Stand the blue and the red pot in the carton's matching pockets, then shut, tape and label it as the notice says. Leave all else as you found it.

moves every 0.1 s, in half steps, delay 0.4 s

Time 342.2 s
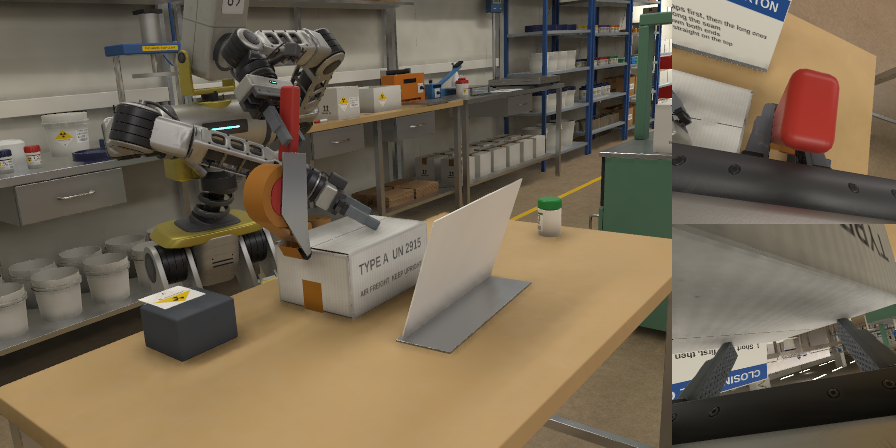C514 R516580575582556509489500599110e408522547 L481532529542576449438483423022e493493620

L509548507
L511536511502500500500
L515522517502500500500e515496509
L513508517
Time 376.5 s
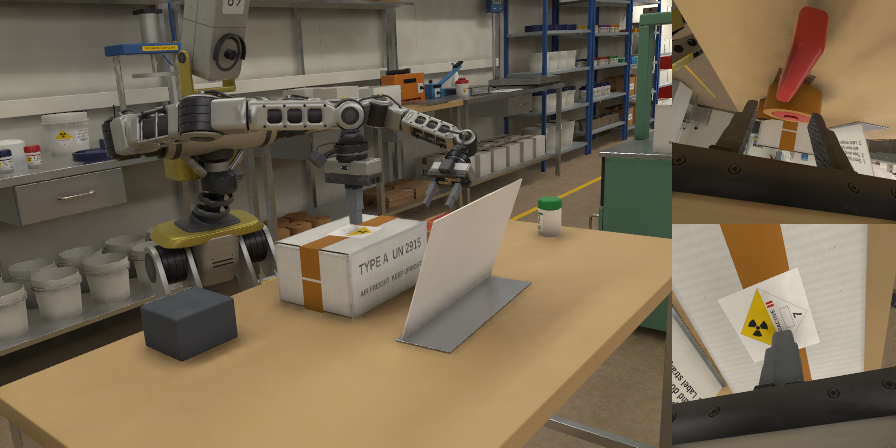C514 R504581567500600500422500563000e433521565 L559594656453564440579500438056e527536725

R500502500
R500494500
R496476500
R488460501500500500540
R468452502500500500540
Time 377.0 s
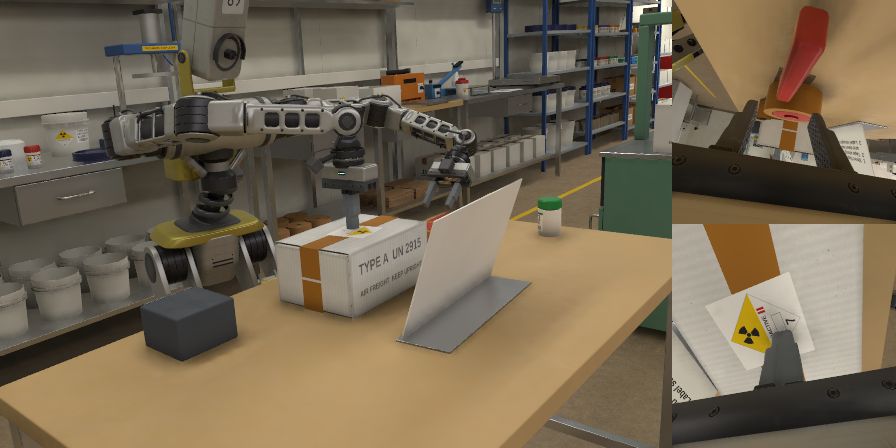C514 R504582567500600500423500563000e433521565 L559594656453564439579500439056e527536725

R446452502500500500540
R428452501500500500533
R418454504
R416456506
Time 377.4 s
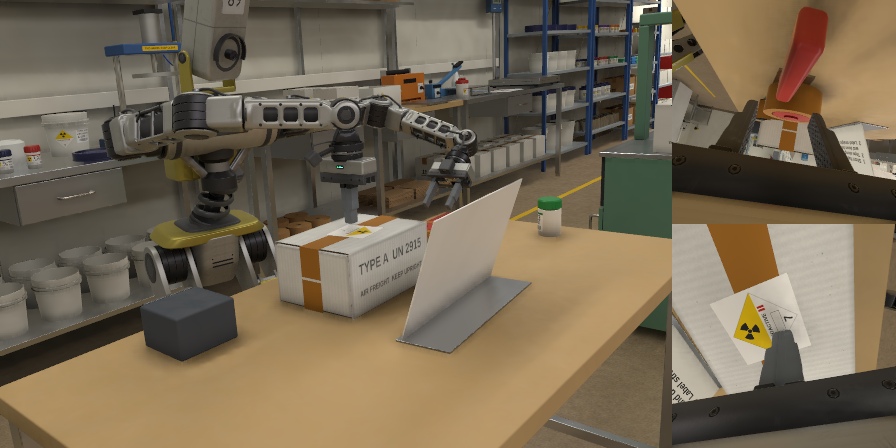C514 R503577567500600500423500563021e429517562 L559594656453564440579500438056e527536725

R422460505
R442470504
R464480502
R482492501
